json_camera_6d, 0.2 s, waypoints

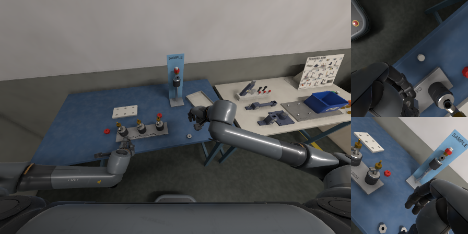R 99 33 589, -1 62 79, -37 -73 57, 43, tips 17 17 123, 26 77 124, 6 76 124, -13 40 67. L -275 133 663, -19 -62 76, 4 -78 -62, 18, tips 16 -28 123, 25 -61 124, 6 -65 124, -14 -43 56. Base. Head 0 52. Camera 696, 0 -62 -79
{"right": {"position": [0.099, 0.033, 0.589], "rotation": [-0.927, 0.291, -0.237, -0.375, -0.731, 0.570], "gripper": 0.043, "thumb": [0.017, 0.017, 0.123], "index": [0.026, 0.077, 0.124], "middle": [0.006, 0.076, 0.124], "ring": [-0.013, 0.040, 0.067]}, "left": {"position": [-0.275, 0.133, 0.663], "rotation": [-0.981, 0.091, -0.173, 0.038, -0.780, -0.624], "gripper": 0.018, "thumb": [0.016, -0.028, 0.123], "index": [0.025, -0.061, 0.124], "middle": [0.006, -0.065, 0.124], "ring": [-0.014, -0.043, 0.056]}, "base": [0.000, 0.000, 0.000], "head": [0.000, 0.907]}

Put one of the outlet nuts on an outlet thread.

{"right": {"position": [0.099, 0.033, 0.589], "rotation": [-0.927, 0.291, -0.237, -0.375, -0.731, 0.571], "gripper": 0.043, "thumb": [0.017, 0.017, 0.124], "index": [0.026, 0.077, 0.124], "middle": [0.006, 0.076, 0.124], "ring": [-0.013, 0.040, 0.066]}, "left": {"position": [-0.321, 0.124, 0.669], "rotation": [-0.961, -0.021, -0.276, 0.195, -0.761, -0.619], "gripper": 0.003, "thumb": [0.016, -0.037, 0.121], "index": [0.025, -0.058, 0.124], "middle": [0.006, -0.057, 0.122], "ring": [-0.013, -0.042, 0.057]}, "base": [0.000, 0.000, 0.000], "head": [-0.001, 0.907]}
